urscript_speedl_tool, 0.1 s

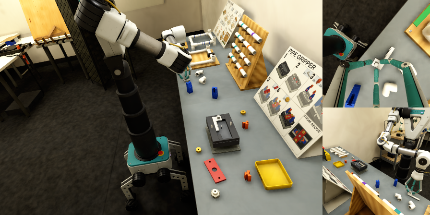R 23 705 1239, 0 100 0, 98 0 20, 26, tips 0 -20 200, 17 10 200, -17 10 199. Base. Camera 740, -12 59 80, 98 19 0

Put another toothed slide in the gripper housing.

speedl(in_tool([0.002, 0.000, 0.021, 0.00, 0.00, 0.00]), a=5)
rq_move(217)
set_thumb([0.000, 0.000, 0.000])
set_index([0.000, 0.000, 0.000])
set_middle([0.000, 0.000, 0.000])
set_base([0.000, 0.000, 0.00])
